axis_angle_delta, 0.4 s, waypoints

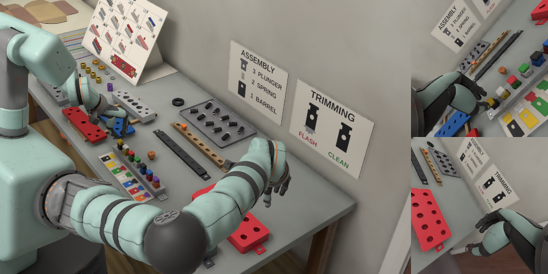R 452 -425 193, 0 0 -100, 99 17 0, 37, tips 13 14 105, 18 65 105, 3 64 106. L 441 135 76, 0 0 -100, -98 18 0, 14, tips 12 -25 105, 19 -51 108, 3 -53 106. Base. Camera -229 -843 934, 59 55 -60, 69 -72 3

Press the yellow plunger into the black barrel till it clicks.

right position: 0.0 0.0 0.0; gripper: 3.8; thumb: 0.0 0.0 0.0; index: 0.0 0.0 0.1; middle: 0.0 0.0 0.0
left position: -0.2 0.6 0.7; gripper: 4.4; thumb: 0.1 1.4 0.0; index: 0.0 -1.7 -0.2; middle: 0.0 -1.5 -0.1
base: 0.0 0.0 0.0
